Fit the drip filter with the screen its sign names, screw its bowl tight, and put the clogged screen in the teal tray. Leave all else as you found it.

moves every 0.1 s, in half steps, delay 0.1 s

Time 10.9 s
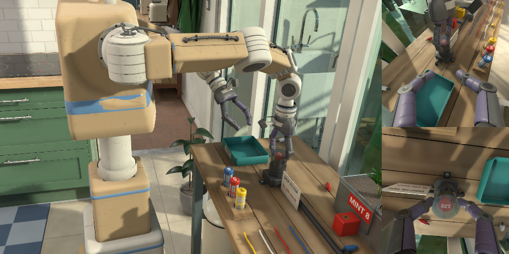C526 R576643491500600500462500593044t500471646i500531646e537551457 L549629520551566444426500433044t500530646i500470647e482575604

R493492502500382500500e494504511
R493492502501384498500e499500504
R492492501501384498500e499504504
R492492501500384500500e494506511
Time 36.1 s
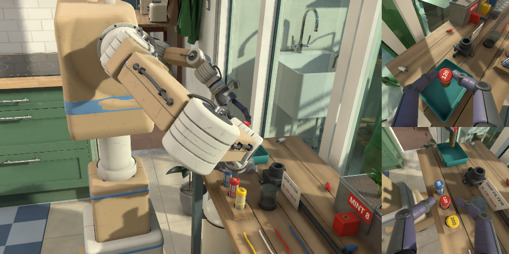C526 R536637459512570571599499484039t500471646i500527646e505561365 L554635536561566456441500419023t500520645i500481646e470591605

Lt500493498i500510497
Lt500494498
R498510506
R499526512
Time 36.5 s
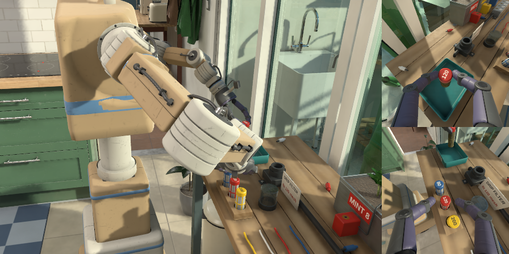C526 R536637459512569571598500483039t500471646i500527646e505561365 L554636536561566456441500419024t500520646i500480646e470591605

R499532514
R500532513
R500528510
R498522509t500503500i500498500
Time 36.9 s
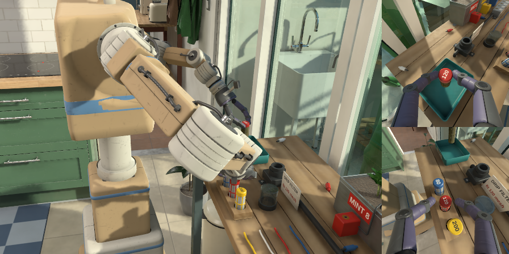C526 R537644461512569571599500483039t500472646i500527646e508566368 L554636536561566456441500419024t500521646i500480646e470591605

R498512506t500505500i500495500
Rt500505500
Rt500505500i500495500
Rt500505500i500495500
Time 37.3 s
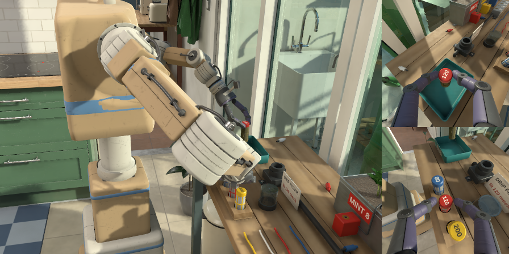C526 R537648462512569571599500483033t500475646i500525646e509569369 L554635536561566456441500419024t500521646i500480646e470591605

Rt500501500i500499500
R497496500499502502500t500506498i500492497
R497480500t500512495i500482493
R499454502500498500500t500516493i500476490
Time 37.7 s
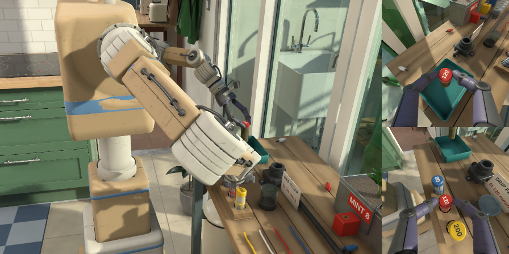C526 R537647462512569571598500482026t500479646i500521646e509568369 L554635536561566456441500419024t500521646i500480646e470591605

R498430503501498498500
R498414503t500515494
R510422513
R528446526500502500500
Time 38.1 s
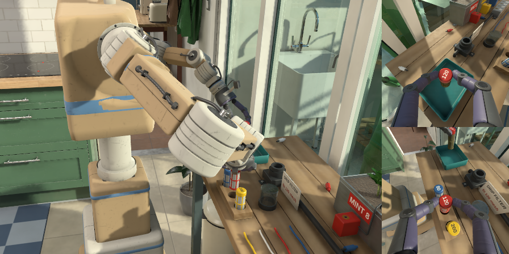C526 R537634462513569571598500483023t500480645i500520646e507562366 L554635536561566456441500419024t500521646i500480646e470591605

R550470543500506500500e547506534
R569486555500508500500
R578494562500510500500
R579494565500510500500
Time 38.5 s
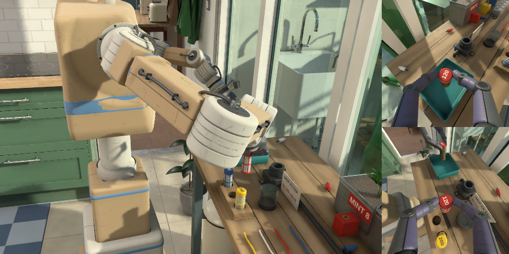C526 R548627471515569571598500479023t500480645i500520646e516563372 L554636536561566456441500419024t500521646i500480646e470591605

R579494565498510499500
R577494564498512499500
R572496560500512497500
R561500552500510497500e537506564
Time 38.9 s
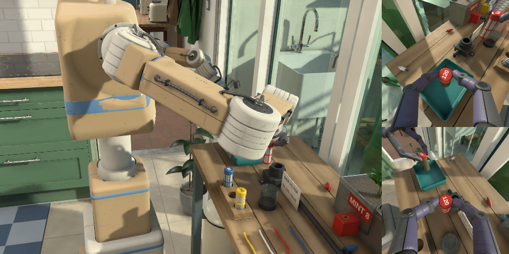C526 R566626484520570569596501472023t500480645i500520646e528567387 L554635536561566456441500419024t500521646i500480646e470591605

R537510534
R516520515500504500500
R503518502500504500500 Lt500493498i500509498
hold
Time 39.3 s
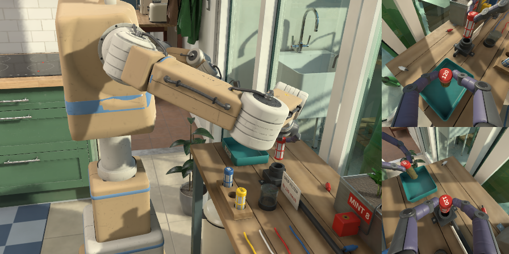C526 R576629492523570568594500467023t500480645i500520646e533569397 L554636536561566456441500419024t500521646i500480646e470591605

hold
Lt500494498i500509497
hold
R497498498 Lt500495498i500508497
R495500496
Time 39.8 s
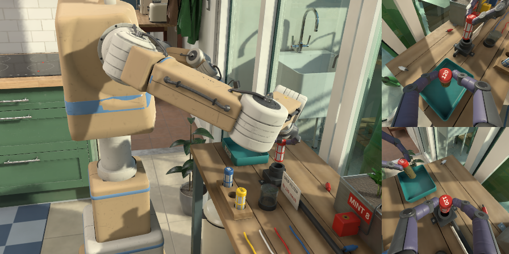C526 R576630492524569568594500466023t500480645i500520646e533570397 L554636536561566456441500419024t500520646i500480647e470591605

R495502494
R495504494 Lt500494498i500509497
R496506495 Lt500493498i500510497
R495506496
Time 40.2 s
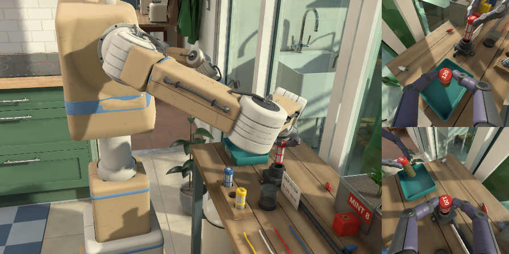C526 R576632491524570568594500466023t500480645i500520646e533570396 L554635536561566456441500419024t500521646i500480646e470591605

R497506498
R498508499
R497508500
R496508502
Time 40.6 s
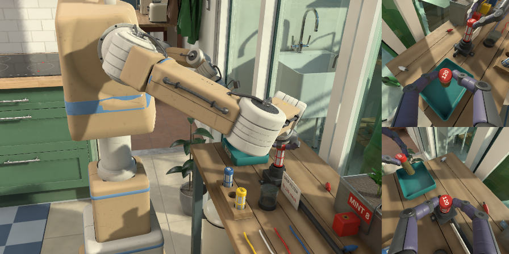C526 R576634490524569568594500466023t500480645i500520646e532571396 L554635536561566456441500419024t500520646i500480646e470591605

R497508500
R497506500
R497506500
R497506500
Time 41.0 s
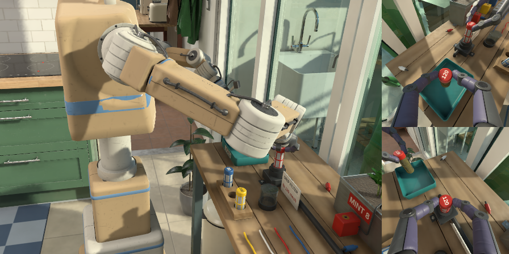C526 R576636491524570568594500466023t500480645i500520646e532572396 L554635536561566456441500419024t500520646i500480646e470591605

R497506500
R497508500
R497508500
R497508500
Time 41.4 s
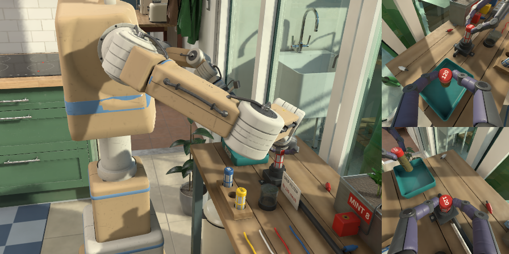C526 R576638491524570568594500466023t500480645i500520646e532574397 L554635536561566456441500419024t500520646i500480646e470591605

R497506500
R497506500
R498506499
R497508500
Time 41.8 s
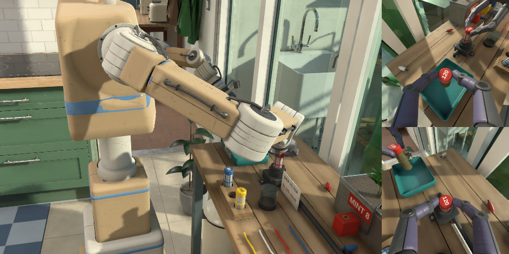C526 R576641491524569568594500466023t500480645i500520646e531575397 L554635536561566456441500419024t500520646i500480646e470591605

R497506500
hold
hold
Rt500511497i500482494
Rt500504499i500494498
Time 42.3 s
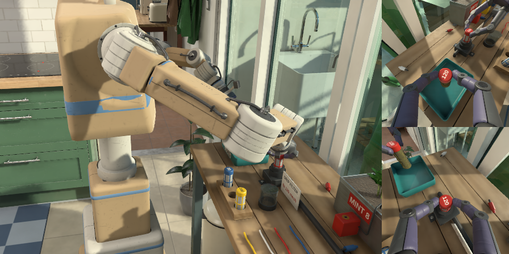C526 R576642491524569568594500466023t500480645i500520646e531575397 L554635536561566456441500419024t500520646i500480646e470591605

R497498500500502500500t500499500i500501500
R497494500t500497500i500503500
R495476496t500495500i500505500
R493456490498496496500t500482500i500518500
R490452480488482486500t500480500i500519500e508460489
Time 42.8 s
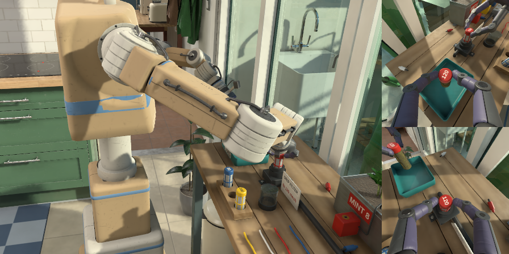C526 R576640490525569568594500466030t500477646i500523646e531575396 L554636536561566456441500419024t500520646i500480646e470591605

R487460475477466475500t500485500i500515500
R484478468467448465500i500507500
R481490463459436458500
R482496461457428457500
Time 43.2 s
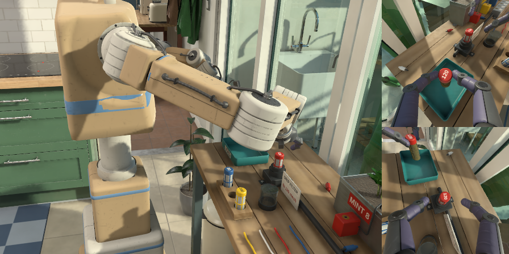C526 R573633484522576562597479491066t500458646i500541646e532566394 L554635536561566456441500419024t500520646i500480646e470591605

R482500461456424459500
R479500461456420462500e515460517
R479498461458416466500e515456519
R482500461462416471500
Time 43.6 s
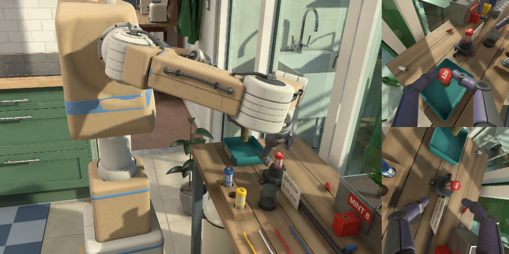C526 R569633475517587546574458552067t500458646i500541646e535558395 L554636536561566456441500419024t500520646i500480646e470591605

R482502461461414475500
R482502464463412479500
R483504467465412483500
R484508468467412487500
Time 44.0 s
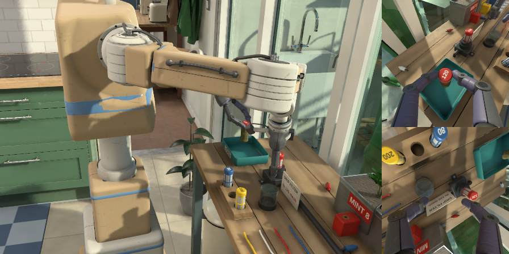C526 R566634466510595529516469594067t500458646i500541646e537551399 L554635536561566456441500419024t500520646i500480646e470591605

R485512473467408490500e518476546
R489520484471412495500e519480557
R495526494473416499500
R497526498479432501500
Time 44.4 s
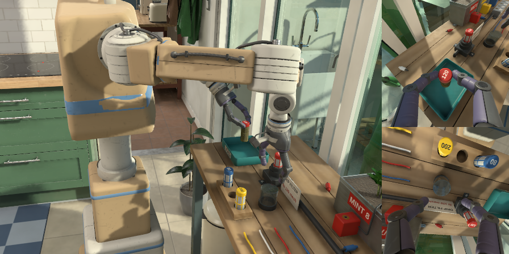C526 R563638460503599511451492587067t500458646i500541646e540546408 L554635536561566456441500419024t500520646i500480646e470591605

R497520500486452502500
R497508500494476501500
hold
R496498499500500500500
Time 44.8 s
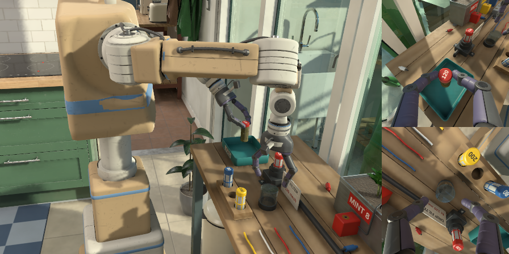C526 R563643460500600500422500563067t500458646i500541646e542547417 L554636536561566456441500419024t500520646i500480646e470591605

hold
R497500500
R496514499
R495532496
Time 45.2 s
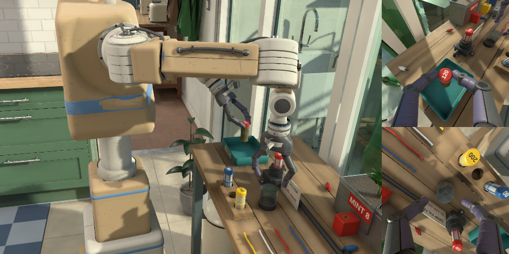C526 R563643459500600500422500563067t500458646i500541646e542547417 L554636536561566456441500419024t500520646i500480646e470591605

R495542496
R497542498
R497536498
R497526498t500506500i500494500
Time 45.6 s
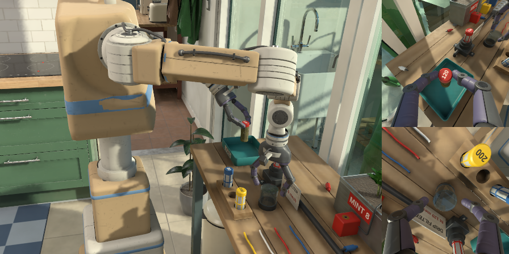C526 R563650459500600500422500563067t500458646i500541646e542552418 L554636536561566456441500419024t500520646i500480646e470591605

R497512500t500512500i500488500
Rt500512500i500488500
Ri500493500
Rt500506499i500490499
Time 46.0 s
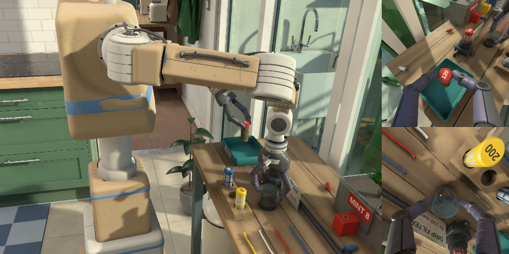C526 R563656459500600500422500563049t500467646i500533646e542555419 L554635536561566456441500419024t500520646i500480646e470591605

Rt500516496i500476493
Rt500526491i500462485
Rt500527490i500462484
R497492500500498500500t500529489i500461483
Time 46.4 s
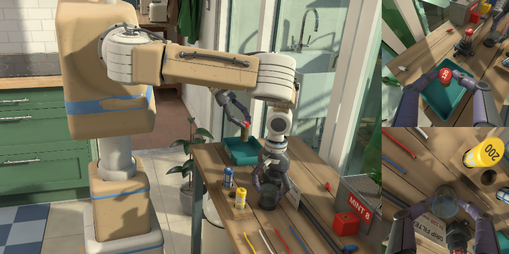C526 R563655459500600500422500563044t500470646i500530646e542555419 L554636536561566456441500419024t500520646i500480646e470591605

R497476500500476500500t500528490
R498454499500450500500i500460483
R498430499498424499500
R497416500498408499500e498430499
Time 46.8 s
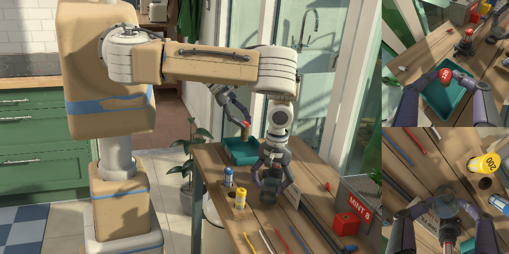C526 R563649459500600500409500541043t500470645i500530646e542551418 L554636536561566456441500419024t500520646i500480646e470591605

R500414507500400500500e496428509
R502422514499398502500e494436518
R509434527499396502500e495448534
R516444542500396500500e495456549
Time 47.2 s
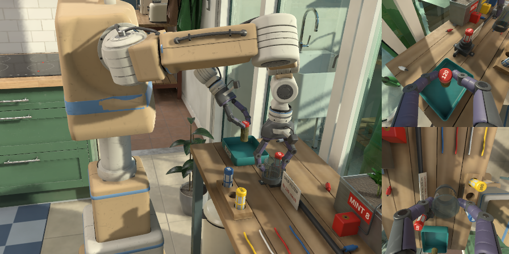C526 R563632461500600500405500467043t500470645i500530646e541536418 L554636536561566456441500419024t500520646i500480646e470591605

R521458559500396500500
R525468569498396499500
R529476575500398500500e494502591
R531480579500398500500e490514596
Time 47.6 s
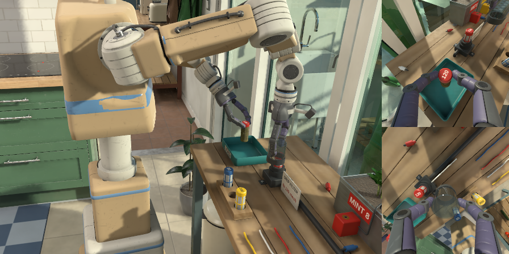C526 R569624474500600500456500410043t500470645i500530646e540529432 L554636536561566456441500419024t500520646i500480646e470591605

R527486573501404498500e487524593
R523494563501406498500e483530585
R514520541501410498500e488542562
R505544519501414498500e494544538
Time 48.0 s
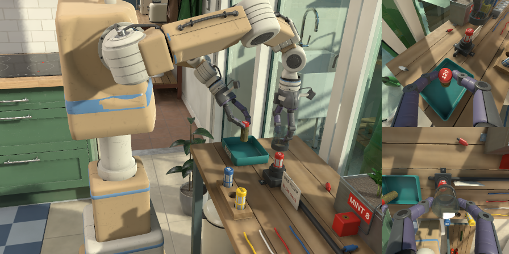C526 R575622490500600500527500404043t500470645i500530646e537533451 L554636536561566456441500419024t500520646i500480646e470591605

R502556504501426498500e499544522
R500552497501444498500e500538513
R495548496501466498500e498534509
R495540496e497530508
